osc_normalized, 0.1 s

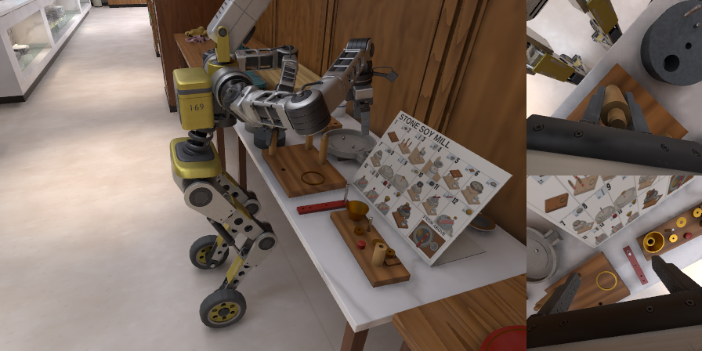R 383 -341 281, 16 -6 -98, -34 -94 0, 110. L 214 -21 87, -13 22 -97, 86 51 0, 29. Base. Camera -180 -1158 697, 25 80 -54, 95 -30 1

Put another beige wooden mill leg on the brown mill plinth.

[0.000, 0.000, 0.000, 0.000, 0.000, 0.000, -1.00, 0.000, 0.000, 0.000, 0.000, 0.000, 0.000, 1.00, 0.000, 0.000, 0.000]
